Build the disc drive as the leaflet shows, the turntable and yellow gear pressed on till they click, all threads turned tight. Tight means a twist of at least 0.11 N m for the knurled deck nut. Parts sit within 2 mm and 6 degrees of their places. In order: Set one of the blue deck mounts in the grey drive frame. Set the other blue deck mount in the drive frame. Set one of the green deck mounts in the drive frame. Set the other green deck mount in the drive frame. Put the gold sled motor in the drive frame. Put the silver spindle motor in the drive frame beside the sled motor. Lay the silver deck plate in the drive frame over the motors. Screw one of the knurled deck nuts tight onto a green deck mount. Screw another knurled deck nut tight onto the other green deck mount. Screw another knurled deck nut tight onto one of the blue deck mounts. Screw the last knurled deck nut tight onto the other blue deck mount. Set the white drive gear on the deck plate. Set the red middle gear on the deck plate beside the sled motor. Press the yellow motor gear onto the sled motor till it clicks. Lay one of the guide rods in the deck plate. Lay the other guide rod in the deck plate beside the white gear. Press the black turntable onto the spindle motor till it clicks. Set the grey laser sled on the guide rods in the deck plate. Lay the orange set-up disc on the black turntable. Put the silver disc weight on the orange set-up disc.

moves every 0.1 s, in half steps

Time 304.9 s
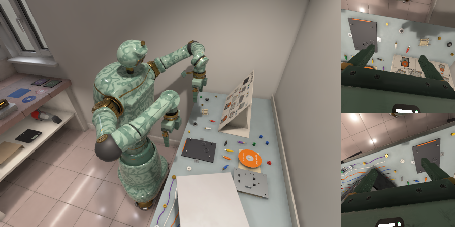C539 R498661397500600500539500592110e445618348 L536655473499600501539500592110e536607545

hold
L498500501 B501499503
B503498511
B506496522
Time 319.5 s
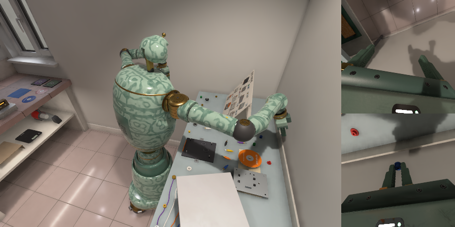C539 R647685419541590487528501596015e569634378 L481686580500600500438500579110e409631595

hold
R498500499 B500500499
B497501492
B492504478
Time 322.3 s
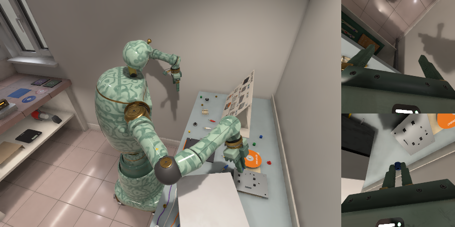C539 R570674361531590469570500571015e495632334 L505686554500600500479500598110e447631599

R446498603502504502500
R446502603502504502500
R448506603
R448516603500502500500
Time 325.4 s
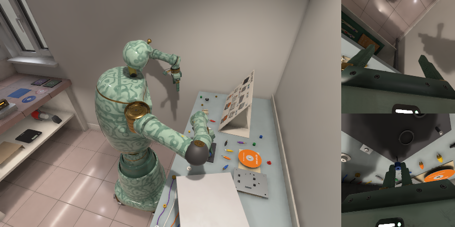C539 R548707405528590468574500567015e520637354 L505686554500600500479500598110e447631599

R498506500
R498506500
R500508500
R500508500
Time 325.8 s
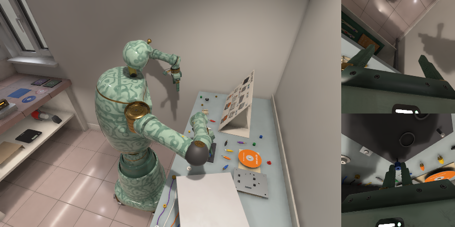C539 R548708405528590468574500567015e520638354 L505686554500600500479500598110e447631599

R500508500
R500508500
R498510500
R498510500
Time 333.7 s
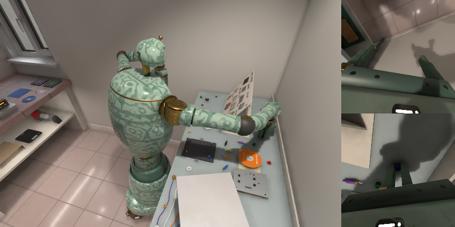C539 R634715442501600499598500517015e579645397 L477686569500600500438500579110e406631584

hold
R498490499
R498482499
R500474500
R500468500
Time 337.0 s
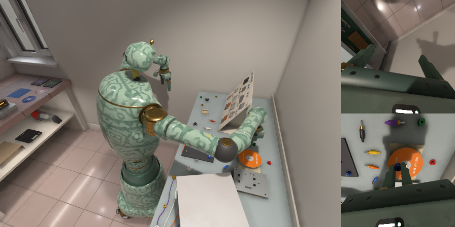C539 R595697410501600499600499497014e546637356 L485686555500600500455500589110e418631583

R400498545
R400498545
R402500546
R403504547502502501500
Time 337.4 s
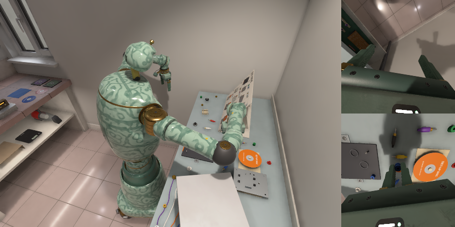C539 R574696420501600499600499496014e545638354 L485686555500600500455500589110e418631583

R410508543
R421512538
R440518529499502502500
R458522521
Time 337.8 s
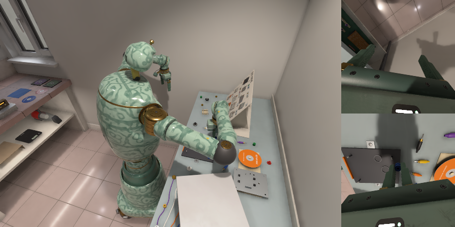C539 R558699428501600500600499495014e546641356 L485686555500600500455500589110e418631584

R477516510
R492506503
hold
hold
R498502499
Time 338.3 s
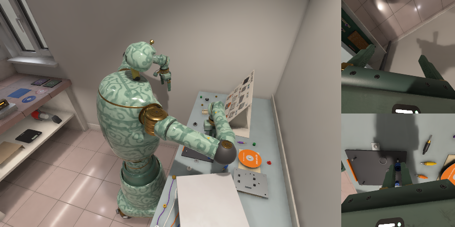C539 R555701430500600500600500495014e547642357 L485686555500600500455500589110e418631583

R498506499
R498508499
R498508499502500501500
R498510499
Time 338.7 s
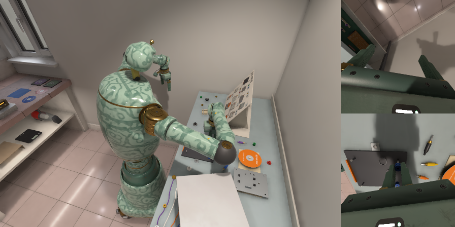C539 R555703429500600500600500495014e547643357 L485686555500600500455500589110e418631583

R500510500
R500510500
R500510500
R498510499
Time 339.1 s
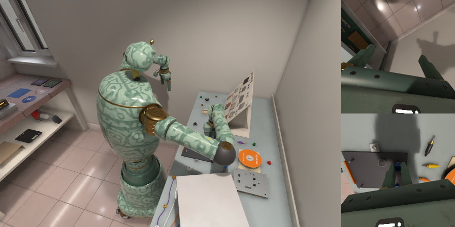C539 R555705429500600500600500495014e547644357 L485686555500600500455500589110e418631583

R498510499
R500510500
R500508500
R500508500
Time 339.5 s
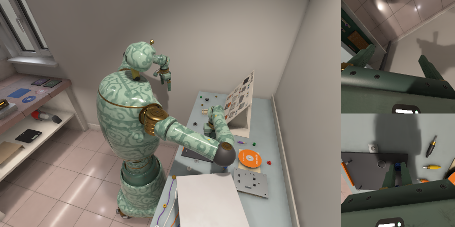C539 R555708429500600500600500495014e547644357 L485686555500600500455500589110e418631583

R498506499
R498506499
R498506499
R500506500
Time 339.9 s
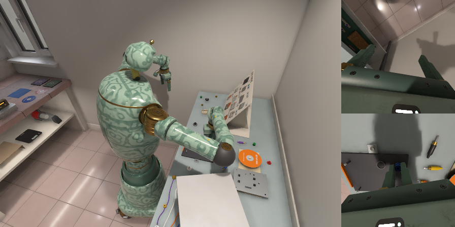C539 R555709429500600500600500495014e546645357 L485686555500600500455500589110e418631583

R500508500
R500508500
R498508499
R498510499
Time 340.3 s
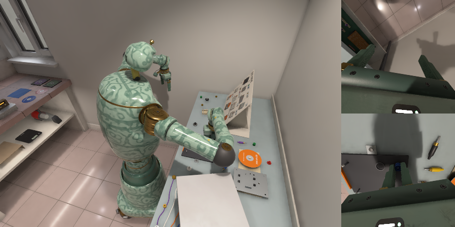C539 R555711429500600500600500495014e546646358 L485686555500600500455500589110e418631583

R500510500
R500508500
R500508500
R500508500
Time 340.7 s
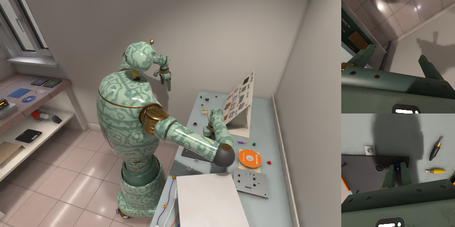C539 R555713429500600500600500495014e546647358 L485686555500600500455500589110e418631583

hold
hold
R500500500
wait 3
R500500500500500500510
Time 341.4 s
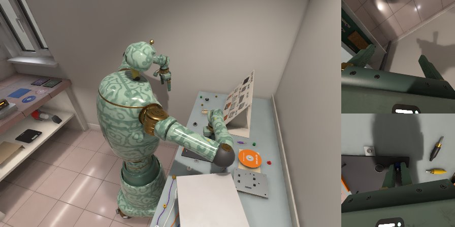C539 R555713429500600500600500495015e546647358 L485686555500600500455500589110e418631583

R500500500500500500506
hold
hold
R498498499
hold
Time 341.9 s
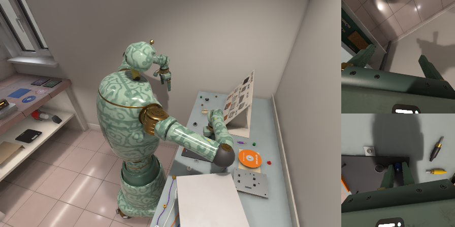C539 R555713430500600500600500495021e546647358 L485686555500600500455500589110e418631583

hold
R500484500
R500466500
R498448499
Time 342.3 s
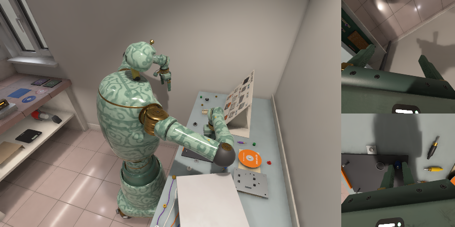C539 R555709429500600500600500495021e547646358 L485686555500600500455500589110e418631583

R496434498
R498416499
R503400499500500500511
R513392500500502500500
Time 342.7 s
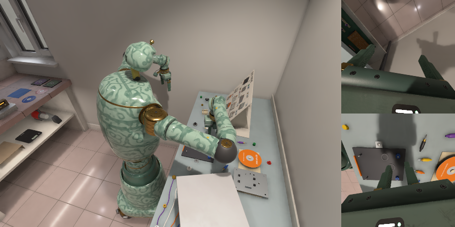C539 R555690429500600501600500494032e547639357 L485686555500600500455500589110e418631583

R528398499502504501500
R559424499504508500500
R590454497504512500500
R606478497505512498500
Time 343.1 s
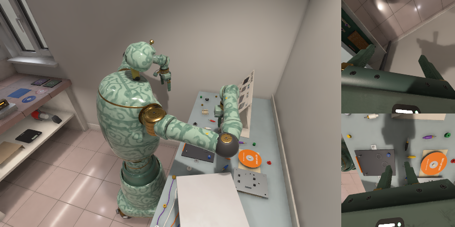C539 R570676429500600504599500488032e548632358 L485686555500600500455500589110e418631583

R612494498505512498500
R615500497506514497500
R615502497506514497500
R615502497506512497500
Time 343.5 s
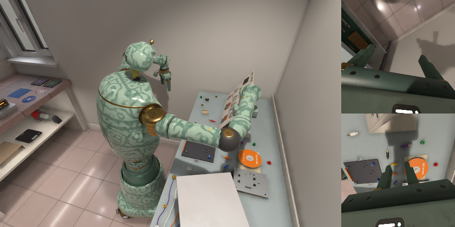C539 R593675428501600508598501479032e551631364 L485686555500600500455500589110e418631583

R615504497506512497500
R607520497506514497500
R596544498506514497500
R569576498
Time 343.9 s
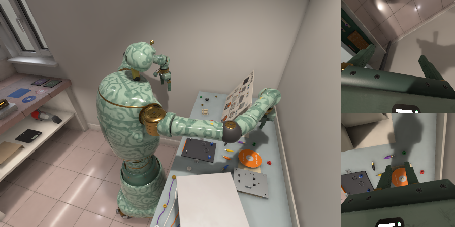C539 R615681428503599513595501470032e555633376 L485686555500600500455500589110e418631583

R540598496500504496500
R517604498500502496500
R504598500
R500582500
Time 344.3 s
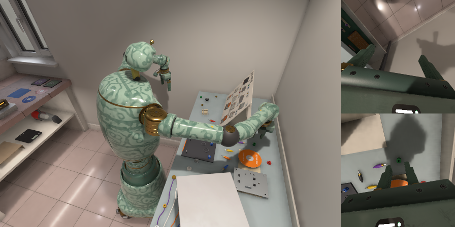C539 R618702428504599513595500469032e556642379 L485686555500600500455500589110e418631583

R498562499
R499534497
hold
hold
hold
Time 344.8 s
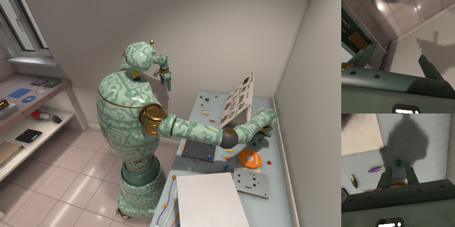C539 R618708428505599513595500469032e556646380 L485686555500600500455500589110e418631583

R498518499
R497534501
R499536502
R500528500
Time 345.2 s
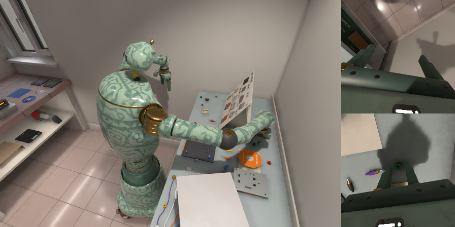C539 R618713428505599513595499469032e555649381 L485686555500600500455500589110e418631583

R498516499
hold
hold
R500498500500500500480
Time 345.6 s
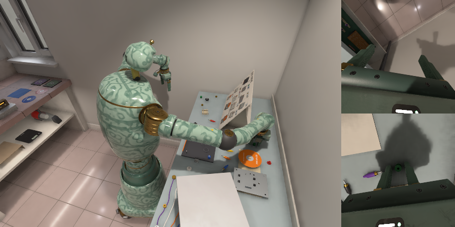C539 R618716428505599513595499469032e555650381 L485686555500600500455500589110e418631583

hold
hold
hold
hold
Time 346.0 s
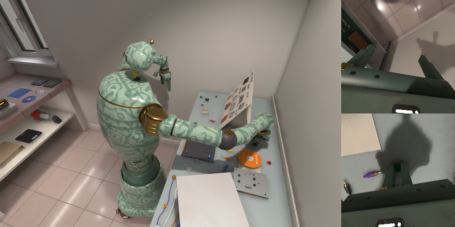C539 R618716428505599513595500469014e555650381 L485686555500600500455500589110e418631583

R498498499500500500496
hold
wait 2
R500488500
R500474500
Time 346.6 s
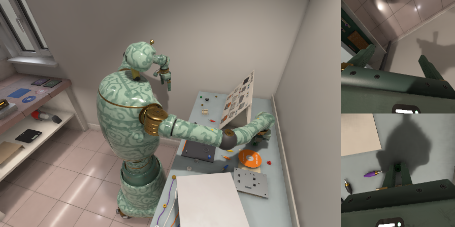C539 R618714428505599513595500469014e555650381 L485686555500600500455500589110e418631583

R498458499
R498446499
R497422501
R497402501
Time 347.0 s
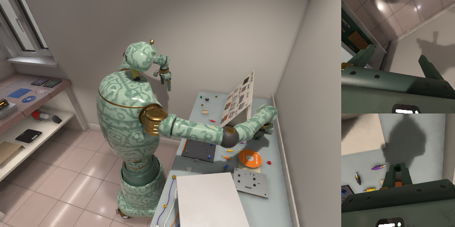C539 R618700428505599513595499469014e556644379 L485686555500600500455500589110e418631583

R492390503
R486390506
R476392512
R464396517
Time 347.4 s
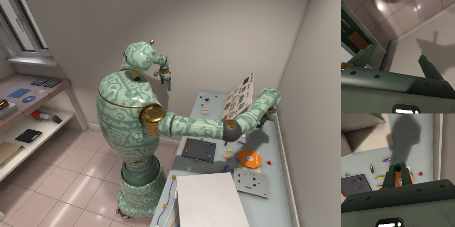C539 R614677430505599513595499469014e556633377 L485686555500600500455500589110e418631583

R449404523
R439414531
R426432538
R413448545
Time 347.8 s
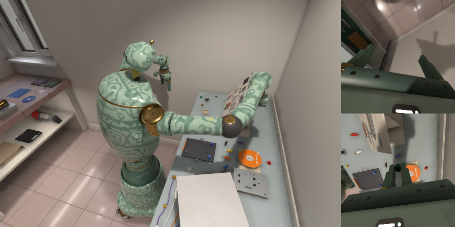C539 R600661437505599513595499469014e554624375 L485686555500600500455500589110e418631583

R405468547
R402482550
R399494551
R400500554
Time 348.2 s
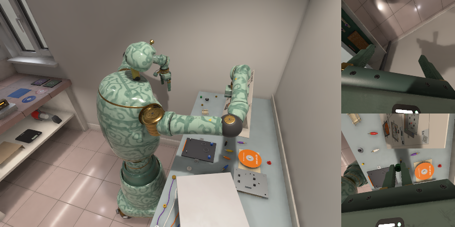C539 R580657448506599513595499469014e554623374 L485686555500600500455500589110e418631584

R399502555499500502500
R399500555
R401500556
R403500560e513508561
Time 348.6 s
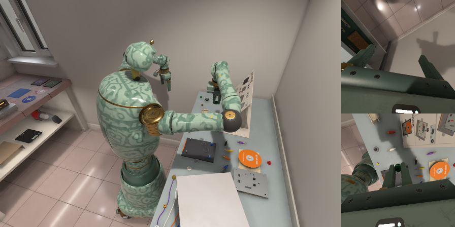C539 R559657459505599512595499469014e556623381 L485686555500600500455500589110e418631584

R406502564e513512570
R412504569
R432512578
R457530579
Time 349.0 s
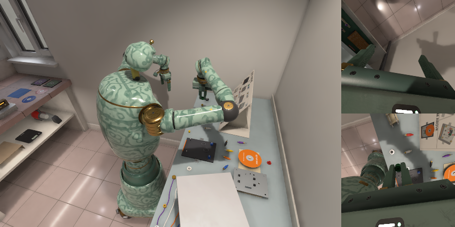C539 R543659475505599512595499469014e558624398 L485686555500600500455500589110e418631583

R479562561
R494592537
R501608519
R502612510
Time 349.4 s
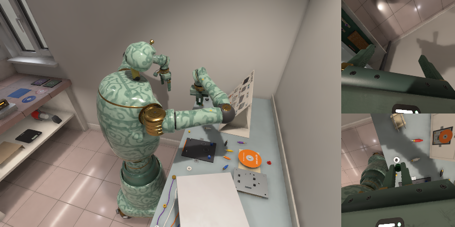C539 R541678482504599513595500469014e558635407 L485686555500600500455500589110e418631583

R501604507
R500594504e495564497
R500576500e493554496
R499560497
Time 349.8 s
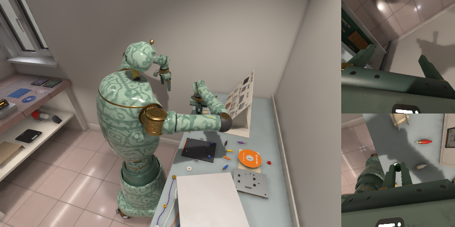C539 R541697483504599513595500469014e557648406 L485686555500600500455500589110e418631583

R499532497
hold
R500498500
hold
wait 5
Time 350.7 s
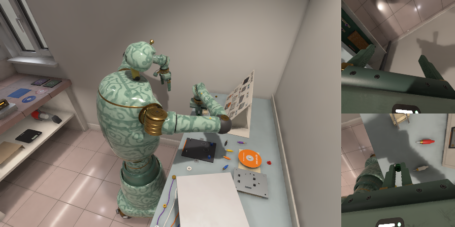C539 R541700483505599513595500469014e557650406 L485686555500600500455500589110e418630583

B500501497
B498502490
B496504478
R498498499 B494507466
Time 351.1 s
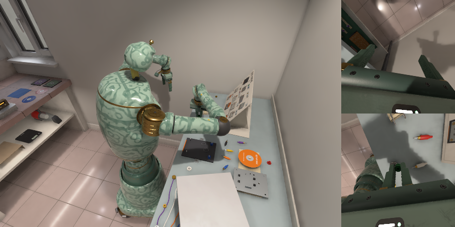C539 R541700479505599513594500465014e554650402 L488686554500600500459500591110e421631584

B492510455
B490512446
B489514438
B488515431
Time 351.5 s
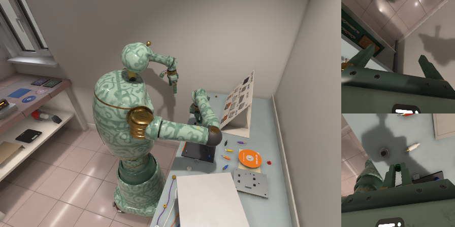C539 R540700464507599512586500450014e541650387 L500686546500600500474500597110e437630587

B487516425
B487517422
B486518420
B486518421
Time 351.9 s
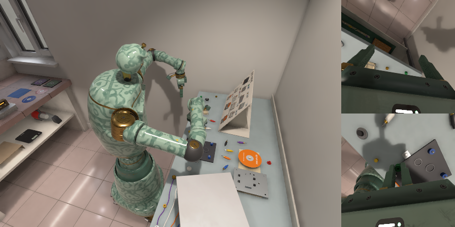C539 R535700445509599510575500433014e518650368 L512686534500600500494500600110e462630587

B487517422
B488516426
B488515431
B489513439
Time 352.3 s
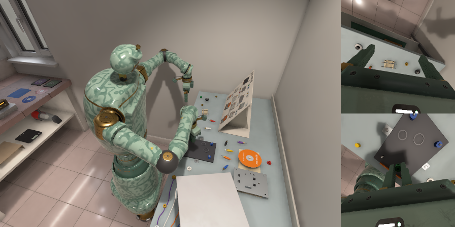C539 R524700425511599508556500417014e492650355 L524686517500600500519500598110e485630581

B491511447
B493509457
B494507468
B496505479
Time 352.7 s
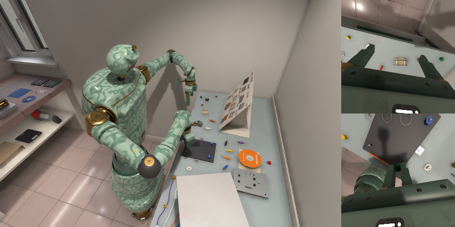C539 R517700417512599506546500411014e475650351 L528686508500600500530500595110e499630575

hold
hold
hold
hold
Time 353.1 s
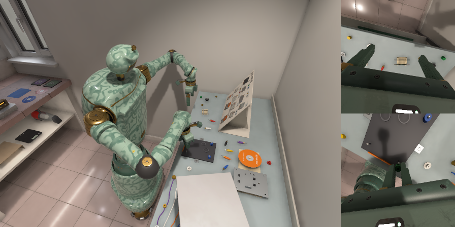C539 R517700416512599506545500411014e473650350 L528686507500600500531500595110e500630574

hold
R498502501500480500500
R498504501500462500500
R497504499500454500500
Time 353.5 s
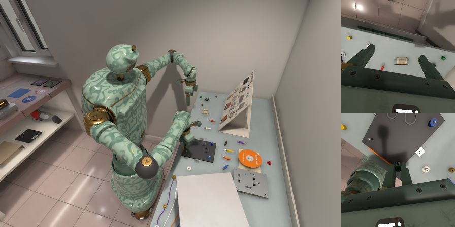C539 R517700416511599508561499420014e473650350 L528686507500600500531500595110e500630574

R497504499502452499500
R497504499502452499500
R497504499500458500500
R497502499500474500500
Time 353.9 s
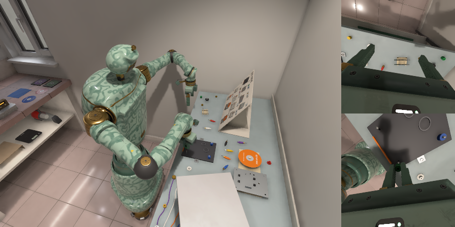C539 R516701416508599511583500444014e472648349 L528686507500600500531500595110e500630574

hold
hold
R500498500500500500500
hold
hold
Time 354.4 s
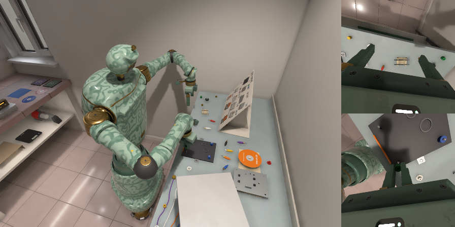C539 R516701416508599512584500445014e472648349 L528686507500600500531500595110e500630574

R498500501
R499504503
R499508503
R500508500
R500508500
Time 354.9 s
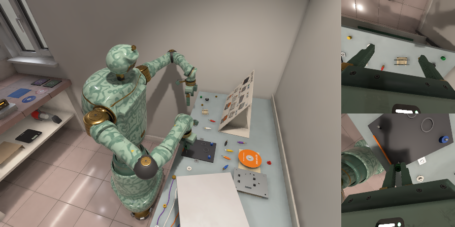C539 R516703416508599512584500445014e472648349 L528686507500600500531500595110e500630574

R500510500
R498510501
R498510501
R498510501
